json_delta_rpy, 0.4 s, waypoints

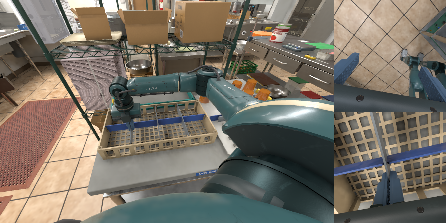R 491 -173 76, -1 0 -100, -50 -87 0, 2. L 375 433 257, 0 0 -100, 0 -100 0, 110. Base. Head -40 42. Camera 94 -54 517, 57 -48 -67, -64 -77 0

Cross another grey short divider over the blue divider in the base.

{"right": {"position": {"x": -0.1, "y": 0.1, "z": -11.9}, "rotation": {"roll": 0.0, "pitch": -0.1, "yaw": 0.0}, "grip": 0.00}, "left": {"position": {"x": -0.2, "y": 0.1, "z": 0.1}}, "base": {"forward": -0.1, "left": -0.3, "turn_left": 0.0}}
